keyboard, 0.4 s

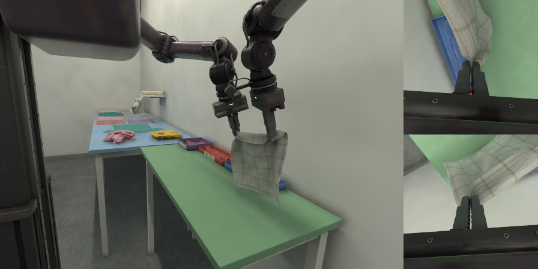R 200 106 570, 31 94 14, -11 -11 99, 3. L 128 139 727, 31 94 14, -94 32 -10, 3. Base. Camera 365, 1 21 98, 100 -3 0

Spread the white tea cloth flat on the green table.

R> f1 s1 z2 L> d1 s1 z2
